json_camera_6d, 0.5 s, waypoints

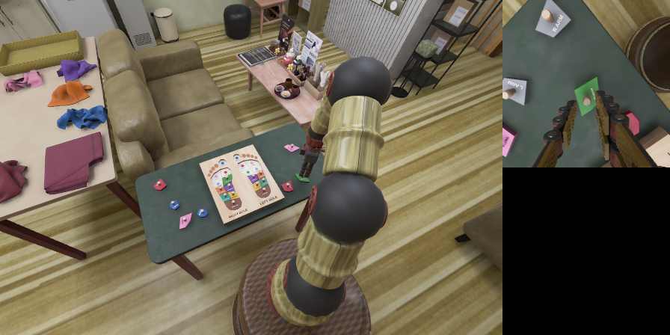R 253 14 1075, 0 56 83, -24 81 -54, 27. Base. Camera 967, 0 -56 -83
{"arm": {"position": [0.253, 0.014, 1.075], "rotation": [0.971, 0.199, -0.134, -0.240, 0.806, -0.542], "gripper": 0.027}, "base": [0.000, 0.000, 0.000]}

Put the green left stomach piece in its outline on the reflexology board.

{"arm": {"position": [0.252, 0.027, 1.094], "rotation": [0.971, 0.200, -0.134, -0.241, 0.806, -0.541], "gripper": 0.027}, "base": [0.000, 0.000, 0.000]}
